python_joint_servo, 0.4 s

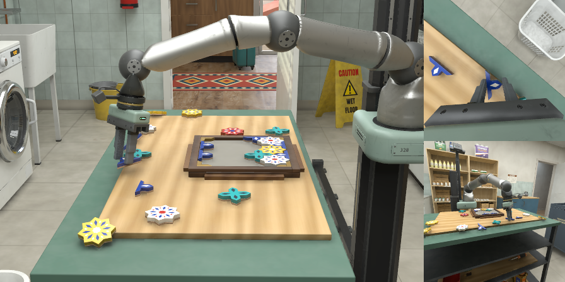R joints 71 69 -17 40 24 63 -39, 245 -733 51, 14 -15 -98, -72 -70 0, 34. Torso joints 510. Camera 1588 -478 529, -95 -3 -31, -3 100 -1
arm.servo_j([1.231, 1.207, -0.298, 0.693, 0.426, 1.104, -0.680])
arm.gripper.move(0.034)
torso.move(0.510)

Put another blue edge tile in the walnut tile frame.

arm.servo_j([1.093, 0.945, -0.357, 1.182, 0.434, 0.898, -0.507])
arm.gripper.move(0.000)
